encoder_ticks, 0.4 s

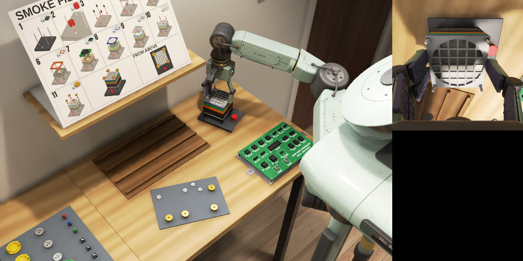R joints 55 103 -80 87 -77 101 -77, 765 -94 105, 0 0 -100, -93 -37 0, 79. Torso joints 569. Base. Camera -129 732 1164, 54 -44 -71, -62 -78 1
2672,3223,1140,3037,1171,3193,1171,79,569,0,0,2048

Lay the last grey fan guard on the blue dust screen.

2672,3222,1139,3038,1171,3192,1171,96,569,0,0,2048
